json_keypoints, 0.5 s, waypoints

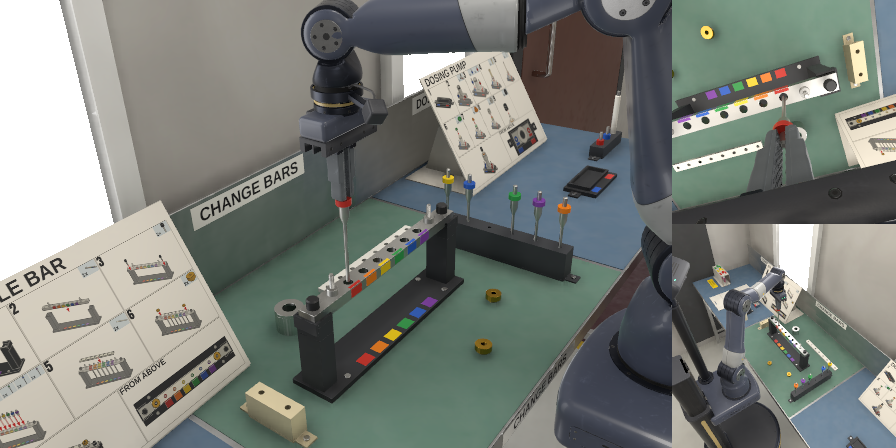R 481 205 306, 0 0 -100, 0 100 0, 7. Base. Camera -71 863 712, 58 -67 -47, -77 -63 -6
{"arm": {"points": [480.6, 205.9, 426.4, 481.1, 192.0, 306.4, 481.1, 218.8, 306.3]}, "base": [0.0, 0.0, 0.000]}

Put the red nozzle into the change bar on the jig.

{"arm": {"points": [481.7, 205.6, 346.4, 482.4, 194.9, 226.5, 482.3, 215.4, 226.4]}}
